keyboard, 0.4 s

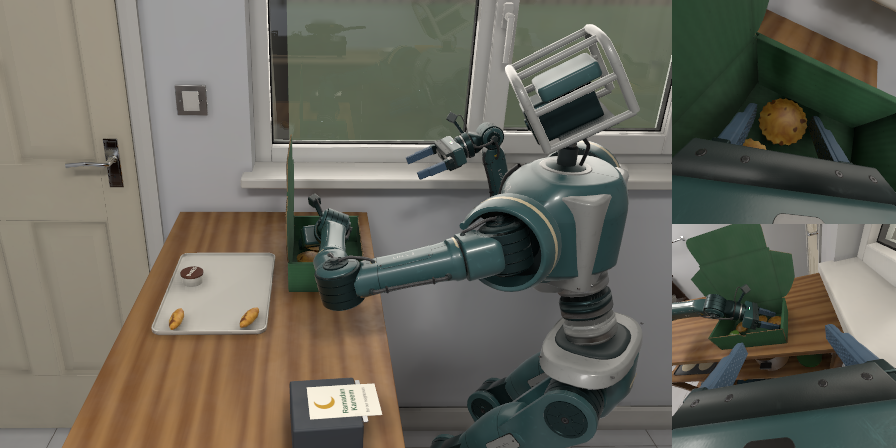R 220 563 1580, -92 38 -13, -14 0 99, 110. L -41 745 1484, -21 62 75, 96 -1 27, 73. Base. Camera 765, 1 42 91, 100 -1 0

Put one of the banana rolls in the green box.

L> r19
